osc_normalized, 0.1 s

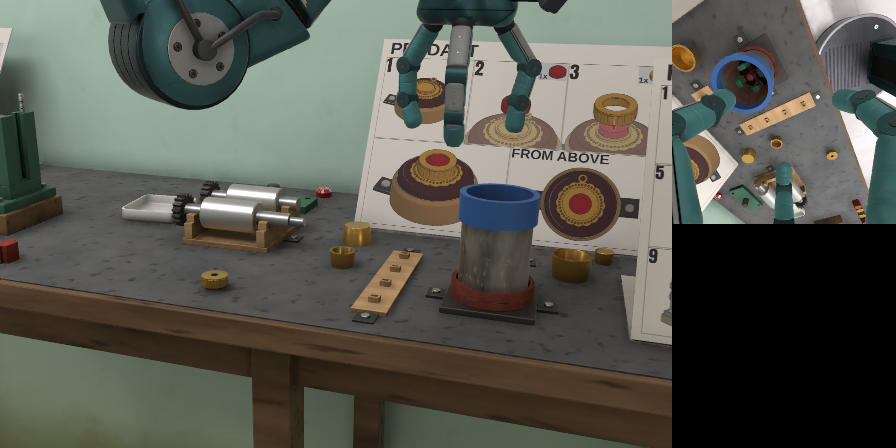R 429 -171 207, 0 0 -100, -76 65 0, 100, tips 0 -58 152, 50 29 153, -50 29 153. Base. Camera -237 -468 317, 80 53 -29, 56 -83 1

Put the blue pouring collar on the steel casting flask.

done
